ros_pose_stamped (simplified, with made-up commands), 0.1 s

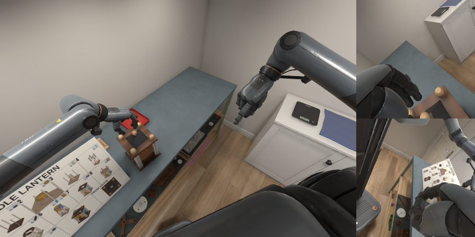R 374 -394 407, -3 -2 -100, -17 99 -1, 0, tips 35 77 94, 30 110 121, 6 40 65, -13 37 60. L 546 44 300, 0 -3 -100, -40 92 -3, 36, tips 17 -21 123, 26 -73 125, 6 -73 125, -13 -40 67. Base. Camera 124 -28 800, 61 -23 -76, -35 -94 0
right_pose: {position: {x: 0.3743, y: -0.3943, z: 0.4067}, orientation: {x: 0.085, y: -0.996, z: 0.007, w: 0.015}}
right_gripper: {position: 0.0000}
right_thumb: {thumb_x: 0.0352, thumb_y: 0.0774, thumb_z: 0.0944}
right_index: {index_x: 0.0295, index_y: 0.1103, index_z: 0.1208}
right_middle: {middle_x: 0.0056, middle_y: 0.0404, middle_z: 0.0649}
right_ring: {ring_x: -0.0130, ring_y: 0.0371, ring_z: 0.0599}
left_pose: {position: {x: 0.5461, y: 0.0440, z: 0.3000}, orientation: {x: 0.204, y: -0.979, z: 0.016, w: 0.002}}
left_gripper: {position: 0.0356}
left_thumb: {thumb_x: 0.0174, thumb_y: -0.0207, thumb_z: 0.1235}
left_index: {index_x: 0.0259, index_y: -0.0726, index_z: 0.1247}
left_middle: {middle_x: 0.0056, middle_y: -0.0729, middle_z: 0.1246}
left_ring: {ring_x: -0.0131, ring_y: -0.0402, ring_z: 0.0665}
base: {forward: 0.0000, left: 0.0000, turn_left: 0.000}

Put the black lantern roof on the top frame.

right_pose: {position: {x: 0.3735, y: -0.3933, z: 0.4074}, orientation: {x: 0.085, y: -0.996, z: 0.008, w: 0.014}}
right_thumb: {thumb_x: 0.0352, thumb_y: 0.0773, thumb_z: 0.0944}
right_index: {index_x: 0.0294, index_y: 0.1103, index_z: 0.1208}
right_middle: {middle_x: 0.0056, middle_y: 0.0404, middle_z: 0.0648}
right_ring: {ring_x: -0.0127, ring_y: 0.0371, ring_z: 0.0598}
left_pose: {position: {x: 0.5178, y: 0.0620, z: 0.3329}, orientation: {x: 0.204, y: -0.979, z: 0.015, w: 0.005}}
left_gripper: {position: 0.0357}
left_thumb: {thumb_x: 0.0173, thumb_y: -0.0207, thumb_z: 0.1235}
left_index: {index_x: 0.0256, index_y: -0.0719, index_z: 0.1246}
left_ring: {ring_x: -0.0131, ring_y: -0.0399, ring_z: 0.0664}
